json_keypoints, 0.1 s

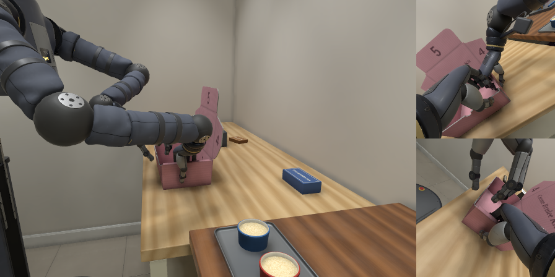R 496 -128 35, -2 12 -99, -16 98 12, 5, tips 16 36 123, 21 55 126, 4 55 125, -12 58 121, -27 54 109. L 431 -106 111, 34 -11 -93, -93 10 -35, 35, tips 15 -22 124, 21 -71 125, 4 -71 125, -12 -71 122, -27 -74 109. Base. Camera 410 -903 357, 21 95 -25, 98 -22 0
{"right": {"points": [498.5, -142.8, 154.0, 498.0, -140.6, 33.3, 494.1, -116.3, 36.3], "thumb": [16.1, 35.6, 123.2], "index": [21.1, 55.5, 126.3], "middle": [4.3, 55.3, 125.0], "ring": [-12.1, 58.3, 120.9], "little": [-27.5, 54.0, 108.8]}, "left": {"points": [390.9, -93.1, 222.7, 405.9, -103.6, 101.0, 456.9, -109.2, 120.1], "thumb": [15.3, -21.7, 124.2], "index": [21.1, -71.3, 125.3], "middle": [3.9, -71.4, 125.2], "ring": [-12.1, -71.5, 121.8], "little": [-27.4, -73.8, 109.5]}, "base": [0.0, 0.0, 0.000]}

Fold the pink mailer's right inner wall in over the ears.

{"right": {"points": [498.5, -142.8, 153.6, 497.6, -138.5, 33.2, 494.4, -118.6, 35.7], "thumb": [16.8, 47.1, 119.3], "index": [20.4, 45.0, 122.4], "middle": [4.3, 54.1, 124.5], "ring": [-12.1, 58.1, 120.6], "little": [-27.4, 54.1, 108.8]}, "left": {"points": [390.9, -93.2, 221.7, 405.8, -103.7, 99.9, 457.1, -109.3, 119.1], "thumb": [15.4, -21.9, 124.2], "index": [21.2, -71.7, 125.2], "middle": [3.8, -71.8, 125.3], "ring": [-12.0, -71.6, 121.8], "little": [-27.2, -73.7, 109.5]}, "base": [0.1, 0.0, 0.000]}
